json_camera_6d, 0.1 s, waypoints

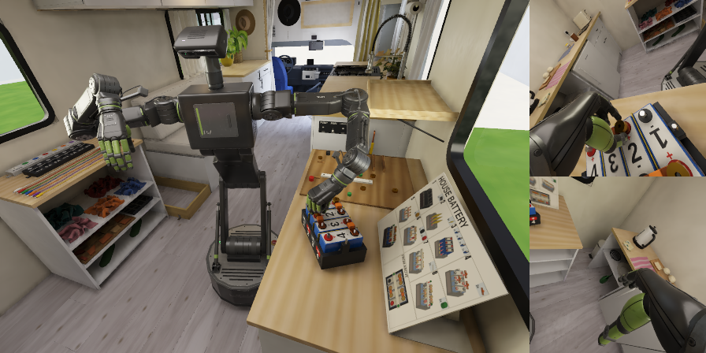R -423 -61 753, 6 83 56, 32 51 -79, 96, tips 15 -12 123, 21 106 124, 4 106 125, -13 107 122, -28 104 102. L 189 122 852, 6 83 55, 98 -14 10, 14, tips 13 -27 125, 17 -67 125, 6 -45 69, -10 -42 61, -21 -41 56. Base. Camera 726, -7 -83 -56
{"right": {"position": [-0.423, -0.061, 0.753], "rotation": [0.944, -0.227, 0.239, 0.324, 0.514, -0.794], "gripper": 0.096, "thumb": [0.015, -0.012, 0.123], "index": [0.021, 0.106, 0.124], "middle": [0.004, 0.106, 0.125], "ring": [-0.013, 0.107, 0.122], "little": [-0.028, 0.104, 0.102]}, "left": {"position": [0.189, 0.122, 0.852], "rotation": [-0.162, -0.539, 0.827, 0.985, -0.141, 0.101], "gripper": 0.014, "thumb": [0.013, -0.027, 0.125], "index": [0.017, -0.067, 0.125], "middle": [0.006, -0.045, 0.069], "ring": [-0.010, -0.042, 0.061], "little": [-0.021, -0.041, 0.056]}, "base": [0.000, 0.000, 0.000]}

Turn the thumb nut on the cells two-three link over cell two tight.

{"right": {"position": [-0.423, -0.060, 0.753], "rotation": [0.944, -0.228, 0.238, 0.324, 0.513, -0.795], "gripper": 0.096, "thumb": [0.015, -0.012, 0.123], "index": [0.021, 0.106, 0.124], "middle": [0.004, 0.106, 0.125], "ring": [-0.013, 0.107, 0.122], "little": [-0.028, 0.104, 0.102]}, "left": {"position": [0.189, 0.123, 0.853], "rotation": [-0.162, -0.542, 0.825, 0.985, -0.142, 0.101], "gripper": 0.000, "thumb": [0.014, -0.044, 0.120], "index": [0.017, -0.050, 0.121], "middle": [0.006, -0.045, 0.068], "ring": [-0.010, -0.042, 0.061], "little": [-0.021, -0.041, 0.055]}, "base": [0.000, 0.000, 0.000]}
